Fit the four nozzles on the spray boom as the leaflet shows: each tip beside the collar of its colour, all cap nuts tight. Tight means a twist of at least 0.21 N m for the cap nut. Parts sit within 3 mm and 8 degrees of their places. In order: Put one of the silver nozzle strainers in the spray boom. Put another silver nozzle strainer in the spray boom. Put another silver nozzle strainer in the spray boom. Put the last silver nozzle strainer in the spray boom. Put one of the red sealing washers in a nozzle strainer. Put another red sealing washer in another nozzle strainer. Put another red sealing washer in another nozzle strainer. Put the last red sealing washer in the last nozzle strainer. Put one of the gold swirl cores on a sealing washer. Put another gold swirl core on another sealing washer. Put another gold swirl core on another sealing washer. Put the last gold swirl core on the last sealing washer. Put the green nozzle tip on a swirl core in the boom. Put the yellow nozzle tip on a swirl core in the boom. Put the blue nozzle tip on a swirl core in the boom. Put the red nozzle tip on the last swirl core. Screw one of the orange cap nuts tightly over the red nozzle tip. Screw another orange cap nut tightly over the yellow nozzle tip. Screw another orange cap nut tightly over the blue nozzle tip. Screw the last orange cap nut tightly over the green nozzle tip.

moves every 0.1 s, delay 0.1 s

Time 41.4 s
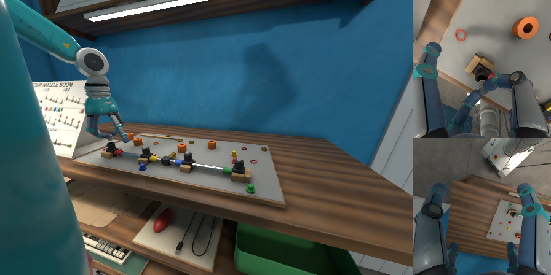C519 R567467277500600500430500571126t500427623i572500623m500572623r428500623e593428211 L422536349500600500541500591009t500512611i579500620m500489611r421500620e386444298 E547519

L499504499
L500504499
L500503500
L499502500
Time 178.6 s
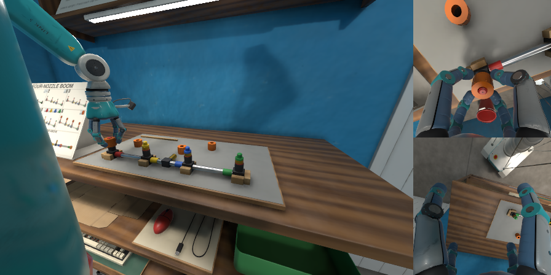C519 R567468277500600500430500571126t500427623i572500623m500572623r428500623e594428211 L422540349500600500598500518039t500526623i526500623m500474623r474500623e393437303 E547519

L500498500500444500500
L500498500500444500500
L499498500501444500500
L499499500501444499500
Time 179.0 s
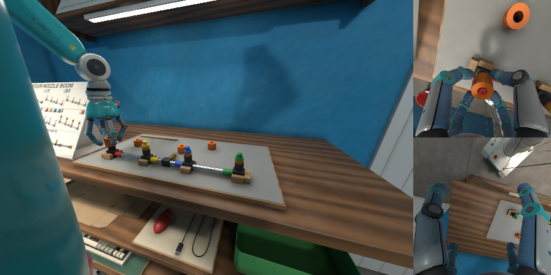C519 R567468277500600500430500571126t500427623i572500623m500572623r428500623e594428211 L422539349500600500554500584039t500526623i526500623m500474623r474500623e395436304 E547519

L500499499501444499500e503498501
L500499500501444500500
L500498500500445500500
L499499499500444499500
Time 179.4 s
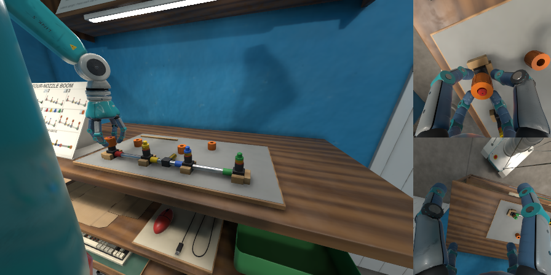C519 R567468277500600500430500571126t500427623i572500623m500572623r428500623e594428211 L422539349500600500474500597039t500526623i526500623m500474623r474500623e396434304 E547519

L499499500501444499500
L500499500501444500500
L500498500500444500500e505497502
L500498499500445499500
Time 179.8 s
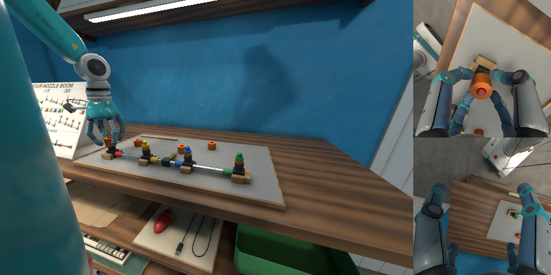C519 R567468277500600500430500571126t500427623i572500623m500572623r428500623e594428211 L422539349500600500411500546039t500526623i526500623m500474623r474500623e399432305 E547519

L499499500501445499500
L499499500501447500500
L500499500500465500500
L500499499500486500500
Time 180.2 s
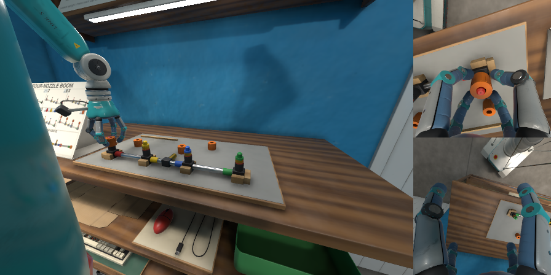C519 R567468277500600500430500571126t500427623i572500623m500572623r428500623e594428211 L422539349500600500406500467039t500526623i526500623m500474623r474500623e403430306 E547519

hold
hold
Lt500496500i496500500m500503500r503500500
Lt500494500i494500500m500505500r505500500
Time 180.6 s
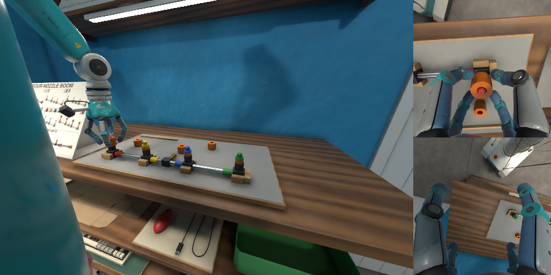C519 R567468277500600500430500571126t500427623i572500623m500572623r428500623e594428211 L422539349500600500410500456039t500526623i526500623m500474623r474500623e404429307 E547519

L499498500500501500500r505500500
L500498500500502500500t500494500i494500500m500505500r505500500
L500499500500504500500t500494500i499500500m500505500r505500500
L500499500500519500500t500499500i499500499m500505500r505500500
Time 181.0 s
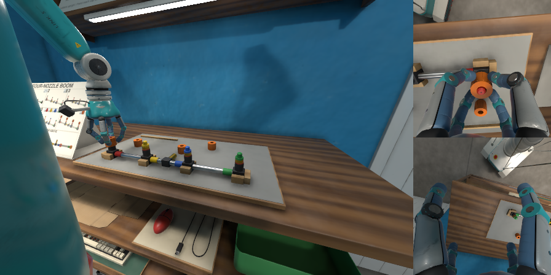C519 R567468277500600500430500571126t500427623i572500623m500572623r428500623e594428211 L422539349500600500409500458028t500520624i521500624m500478623r479500623e403429306 E547519

L499500500500535500500t500498499i497500499m500501500r501500500
L499501499499544500500t500489495i484500493m500513494r512500494
L499500499499546500500t500481490i473500486m500524486r523500487
L500500499500547500500t500476486i467500479m500532479r530500480
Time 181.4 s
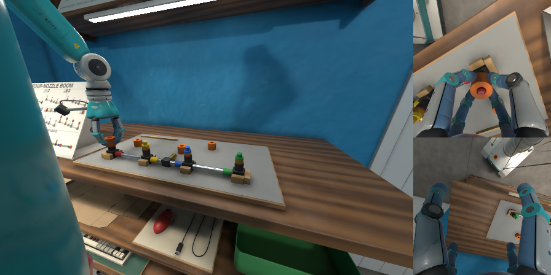C519 R567468277500600500430500571126t500427623i572500623m500572623r428500623e594428211 L422539349500600500400500508025t500519623i520500623m500480623r481500623e401430306 E547519

L500500499500547501500
L500500499500547501500
L499500500499546500500t500478487
L499500499499546500500
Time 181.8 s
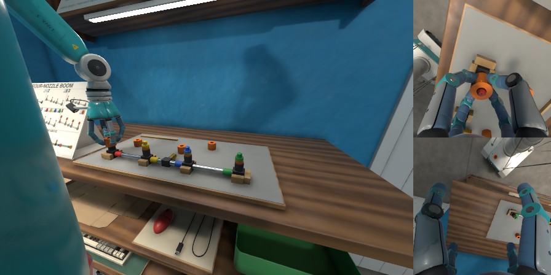C519 R567468277500600500430500571126t500427623i572500623m500572623r428500623e594428211 L422540349500600500429500570023t500518623i519500623m500481623r482500622e399432305 E547519

L499500499500546501500
L499500499500547501500
L499500499499547500500
L499500499499547500500
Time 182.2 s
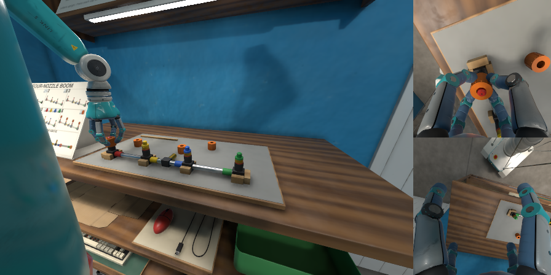C519 R567468277500600500430500571126t500427623i572500623m500572623r428500623e594428211 L422540349500600500490500599023t500518623i519500623m500481623r482500622e397434305 E547519

L499500499500546500500
L499500500500546500500
L499500500499547501500
L498500500499547501500
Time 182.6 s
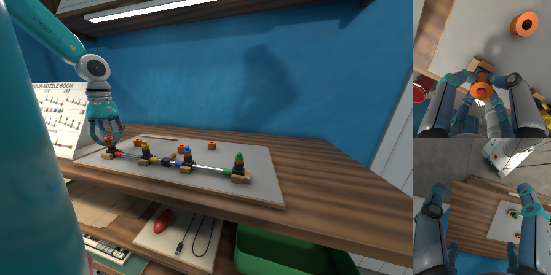C519 R567468277500600500430500571126t500427623i572500623m500572623r428500623e594428211 L422540349500600500555500583023t500518623i519500623m500481623r482500622e395435304 E547519

L498500500500547500500
L499499500500546500500
L499500500500546500500
L499500500500547500500
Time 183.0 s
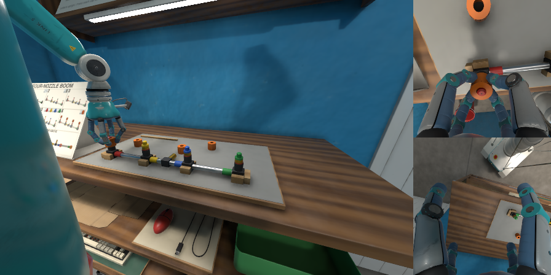C519 R567468277500600500430500571126t500427623i572500623m500572623r428500623e594428211 L422540349500600500596500529023t500518623i519500623m500481623r482500622e394436304 E547519

L499499500500547501500
L499500500500546501500
L499500501499546500500
L499499501499547500500
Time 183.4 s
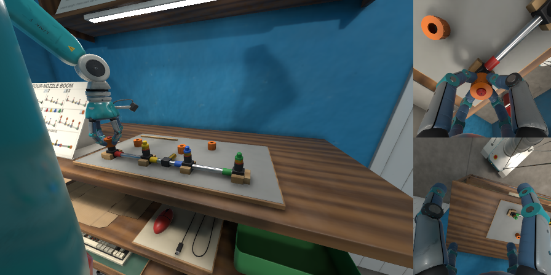C519 R567468277500600500430500571126t500427623i572500623m500572623r428500623e594428211 L422540349500600500592500461023t500518623i519500623m500481623r482500622e393437303 E547519

L499500501500547501500
L499500500500547501500
L499499500500547500500
L500500501500546500500
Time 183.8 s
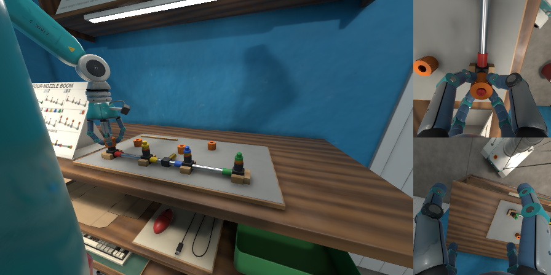C519 R567468277500600500430500571126t500427623i572500623m500572623r428500623e594428211 L422540349500600500545500411023t500518623i519500623m500481623r482500622e392438303 E547519

L500500500500546500500
L500500500500546500500
L500500500500532500500
hold
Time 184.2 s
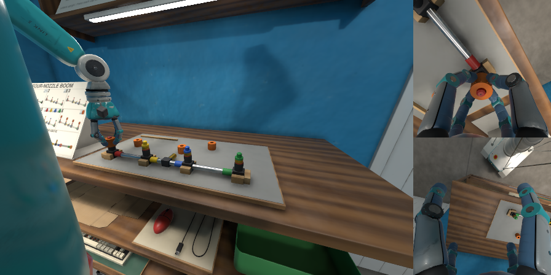C519 R567468277500600500430500571126t500427623i572500623m500572623r428500623e594428211 L422540349500600500482500402023t500518623i519500623m500481623r482500622e392438302 E547519

hold
L500499500500500500500
hold
Lt500481489i473499484m501527483r525500485
Lt500492496i488500495m500512495r511500495
L500499500500499500500t500501500i501500500m500499500r499500500
Lt500502500i502500500m500498500r498500500
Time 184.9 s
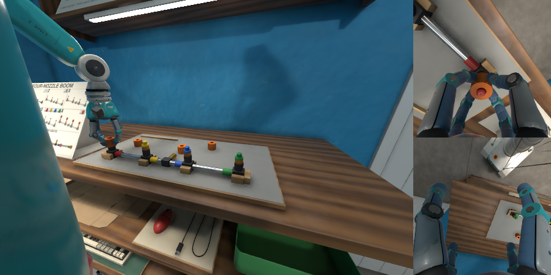C519 R567468277500600500430500571126t500427623i572500623m500572623r428500623e594428211 L422540349500600500477500403025t500518623i520500623m500480623r481500623e392438302 E547519

L500499500500497500500t500503500i503500500m500497500r497500500
L500499500500480500500t500503500i503500500m500497500r497500500
L500499500501459500500t500506500i505500500m500495500r494500500
L500499500501447500500m500497500
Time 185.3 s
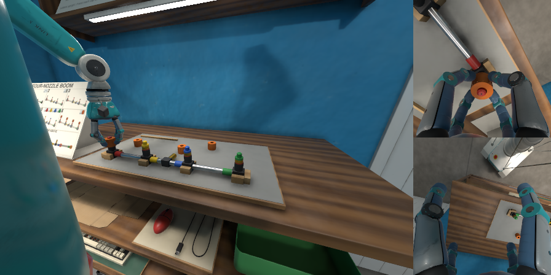C519 R567468277500600500430500571126t500427623i572500623m500572623r428500623e594428211 L422540349500600500497500400032t500522623i523500623m500477623r478500623e392438303 E547519

L500498500501444500500m500498500r497500500
L499498500500444499500i501500500m500499500
L499499499500444499500e501499500
L499499499501444500500
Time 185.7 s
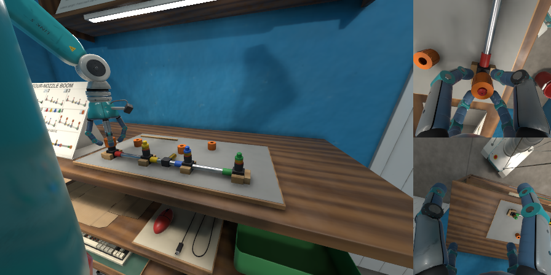C519 R567468277500600500430500571126t500427623i572500623m500572623r428500623e594428211 L422540349500600500572500430039t500526623i526500623m500474623r474500623e394437303 E547519

L500498500501444500500
L500498500500443500500
L500499500500444499500
L499499499501444499500
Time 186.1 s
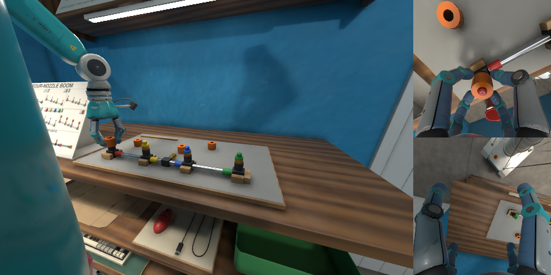C519 R567467277500600500430500571126t500427623i572500623m500572623r428500623e594428211 L422540349500600500600500506039t500526623i526500623m500474623r474500623e395435304 E547519

L499498500501444500500e502497501
L500498500501444500500
L500499500501444500500
L499499499500444500500
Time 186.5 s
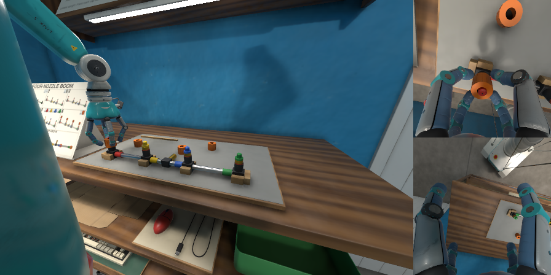C519 R567468277500600500430500571126t500427623i572500623m500572623r428500623e594428211 L422540349500600500563500578039t500526623i526500623m500474623r474500623e396434304 E547519

L500499499500444499500
L500499500501445499500
L499499500501444500500
L500498500501444500500
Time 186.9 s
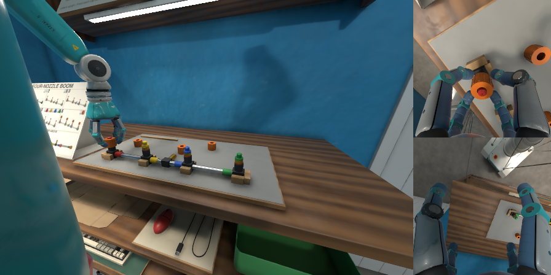C519 R567468277500600500430500571126t500427623i572500623m500572623r428500623e594428211 L422540349500600500485500599039t500526623i526500623m500474623r474500623e399432305 E547519

L500498500501444499500e506497502
L500499500500444499500
L499499500500444499500
L499499500501445500500
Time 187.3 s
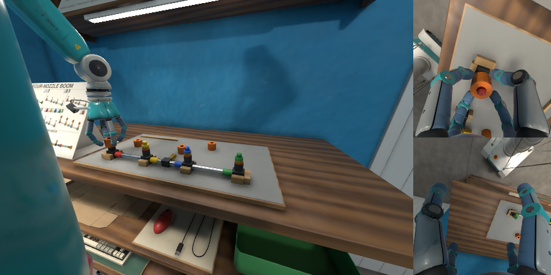C519 R567468277500600500430500571126t500427623i572500623m500572623r428500623e594428211 L422540349500600500417500555039t500526623i526500623m500474623r474500623e402430307 E547519

L500498499501444500500
L500498499500444499500
L500499500501446499500
L499499500501463500500e508497502
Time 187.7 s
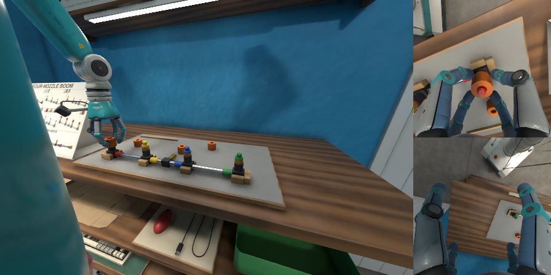C519 R567468277500600500430500571126t500427623i572500623m500572623r428500623e594428211 L422540349500600500403500476039t500526623i526500623m500474623r474500623e408427308 E547519

L500499499500485500500
hold
hold
Lt500497500i497500500m500503500r502500500
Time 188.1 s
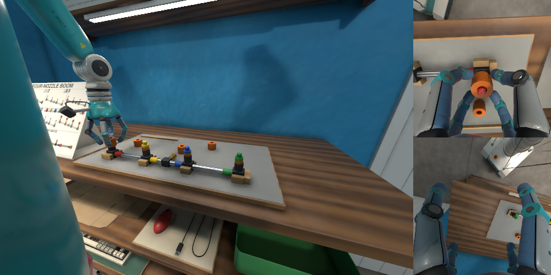C519 R567468277500600500430500571126t500427623i572500623m500572623r428500623e594428211 L422540349500600500411500454039t500526623i526500623m500474623r474500623e410426309 E547519

Lt500495500i494500500m500505500r504500500
L499499500500501500500t500495500m500505500r504500500
L499499500500502500500t500495500i494500500m500505500r504500500
L500498499500503500500t500495500i499500499m500505500r504500500
L500499499500517500500t500499500i499500499m500505500r504500500
